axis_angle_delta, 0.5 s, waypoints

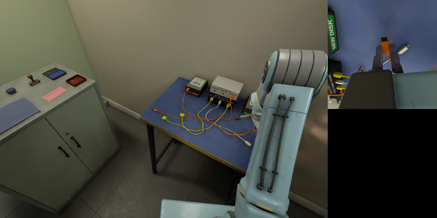R 529 -229 64, 1 -26 -96, -100 -7 1, 14. Base. Camera 21 192 679, 70 6 -71, 9 -100 0

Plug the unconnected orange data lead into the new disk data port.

position: 4.9 1.4 1.2; rotation: -0.06 -0.03 1.00 30.9; gripper: 0.0
